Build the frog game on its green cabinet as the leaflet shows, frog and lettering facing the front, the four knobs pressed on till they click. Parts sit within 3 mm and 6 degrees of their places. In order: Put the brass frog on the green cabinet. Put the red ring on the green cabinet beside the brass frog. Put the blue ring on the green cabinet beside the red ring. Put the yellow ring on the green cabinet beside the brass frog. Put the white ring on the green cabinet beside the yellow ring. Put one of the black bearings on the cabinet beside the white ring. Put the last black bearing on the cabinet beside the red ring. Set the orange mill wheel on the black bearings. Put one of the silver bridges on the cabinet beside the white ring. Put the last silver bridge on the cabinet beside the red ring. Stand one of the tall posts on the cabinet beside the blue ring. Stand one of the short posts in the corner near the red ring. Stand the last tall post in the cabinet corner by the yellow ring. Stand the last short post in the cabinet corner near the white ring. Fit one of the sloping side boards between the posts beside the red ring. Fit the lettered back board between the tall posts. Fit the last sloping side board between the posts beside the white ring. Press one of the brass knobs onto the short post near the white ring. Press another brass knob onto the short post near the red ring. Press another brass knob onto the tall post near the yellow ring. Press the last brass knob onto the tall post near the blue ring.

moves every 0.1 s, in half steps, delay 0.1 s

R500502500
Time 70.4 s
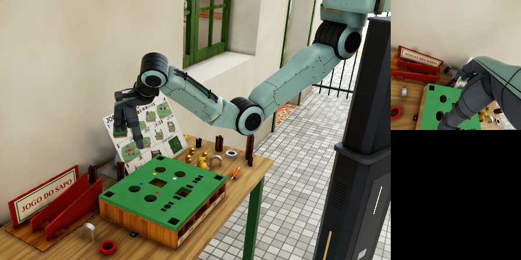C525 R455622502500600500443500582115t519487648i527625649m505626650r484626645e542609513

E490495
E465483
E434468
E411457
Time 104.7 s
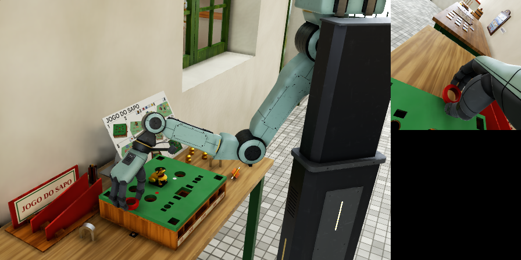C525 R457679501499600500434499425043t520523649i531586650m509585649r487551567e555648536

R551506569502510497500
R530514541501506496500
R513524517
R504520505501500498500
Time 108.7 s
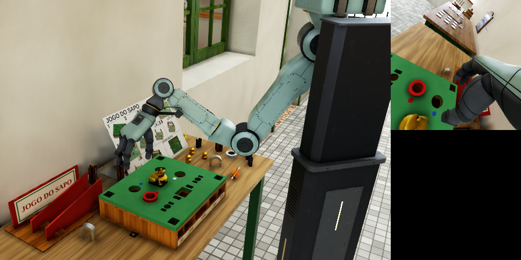C525 R454659535493600500433496426083t520505649i531607650m508607650r487549580e551645547

R455496618503494512500
R472502621505494511500
R490502623506494509500
R513502623506494505500
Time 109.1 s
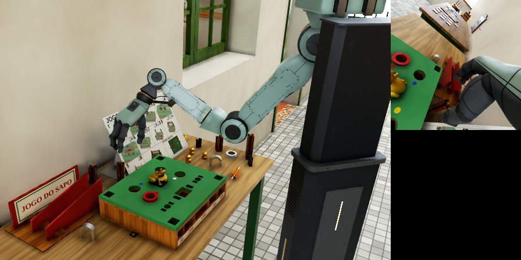C525 R445658562485599501437492423083t520505649i531607650m508607650r487549580e544639559

R534502618507494500500
R554502610505494496500
R570502602503494492500
R584508592503494490500
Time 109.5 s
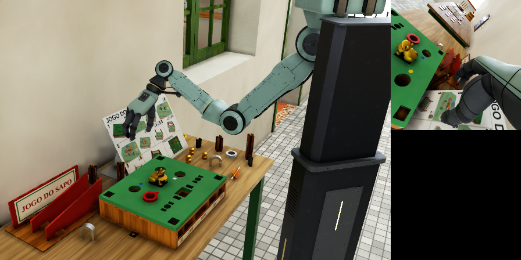C525 R454658587485599504441494420083t520505649i531607650m508607650r487549580e544636571

R592518581501496488500
R593540569498496486500
R588560559498494486500
R574584544497494488500
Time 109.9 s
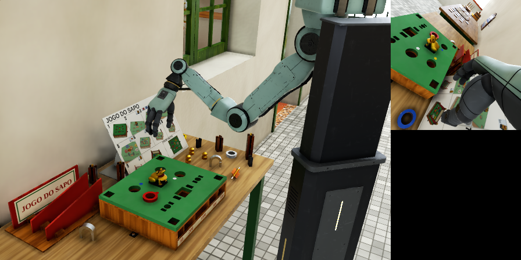C525 R474664605493600503444498417083t520505649i531607650m508607650r487549580e552637579

R559604530495494489500
R537600517497494490500
R517584507499496494500
R506562502501496498500
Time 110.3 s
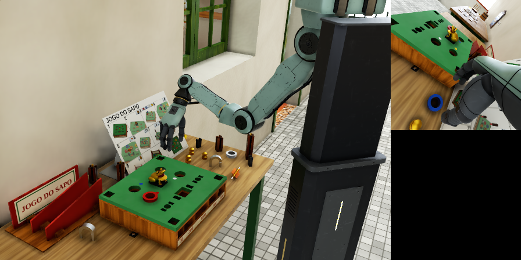C525 R486682611499600500447499415083t520505649i531607650m508607650r487549580e558640581

R502542501
R500520500
hold
hold
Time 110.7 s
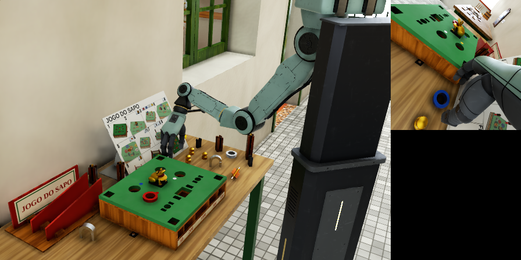C525 R486692611500600500449500414083t520505649i531607650m508607650r487549580e559641580

R501514498t500503500i500497500m500497500
R504530495t500506500i500493500m500493500
R507544493500498500500t500509500i500490500m500490500
R507550493t500511500i500489500m500489500
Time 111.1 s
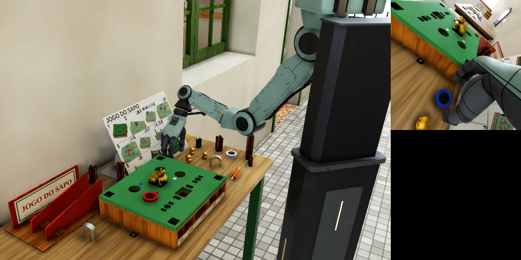C525 R487696610500600500449500414075t520509649i531603650m508603650r487549580e559641580

R504546495500498500500t500510500i500489500m500489500
R501538498t500510500i500489500m500489500
R500528500t500509500i500489500m500489500
R500518500t500509500i500495500m500495500
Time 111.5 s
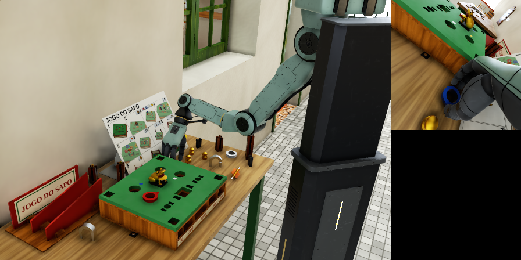C525 R488705610500600500450500413049t520521649i531589650m508589650r487549580e560642579

R500508500t500499500i499500500m500499500
Rt500508498i499497499m500496498r500500498
Rt501518496i499491498m500491497r500500496
R500504500t502525494i499488497m500488496
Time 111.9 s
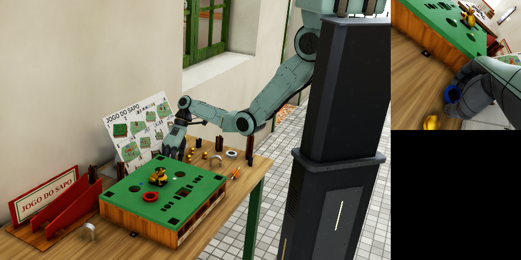C525 R488706610500600500450500413045t520522649i531586650m508587650r487549579e560641579

Rr500500496
Rt502525494i498486497m500486496r500500497
Rr500500497
Rr500500497
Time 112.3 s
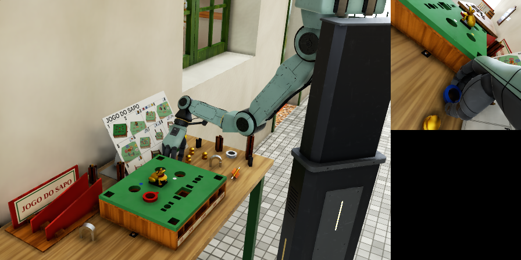C525 R488706610500600500450500413043t520524648i531585650m508586650r487549574e560642579

Rr500501497
hold
R500500500r500501497
R500482500500502500500
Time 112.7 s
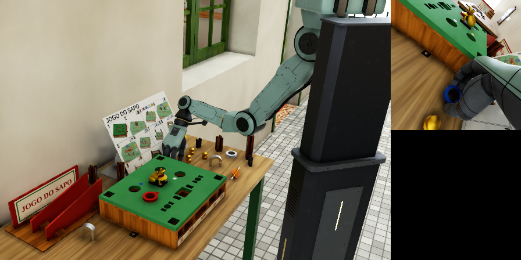C525 R488706610500600500450500413043t520523648i531585650m508586650r487550571e560642579

R500458500500504500500
R500432500500512500500r500501498
R498412499500520500500
R497398493500524500500
